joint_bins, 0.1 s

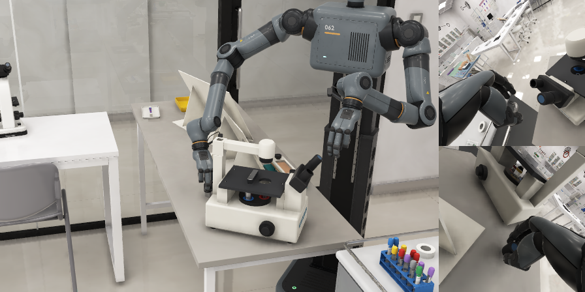R joints 16 60 -48 78 98 -27 -50, 502 -376 45, 0 1 -100, 76 65 1, 22, tips 17 28 123, 25 66 125, 6 67 124, -14 43 56. L joints 19 21 -30 116 6 -89 40, 558 114 318, 0 -1 -100, -100 1 0, 43, tips 17 -17 124, 26 -77 125, 6 -76 125, -13 -40 67. Torso joints 883. Base. Camera 2276 550 1059, -82 -41 -39, -45 89 2

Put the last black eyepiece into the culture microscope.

128 130 128 131 127 129 130 19 128 128 128 128 128 128 128 128 128 128 128 128 122 131 131 133 129 130 126 113 128 128 128 128 128 128 128 128 128 128 128 128 128 128 128 128
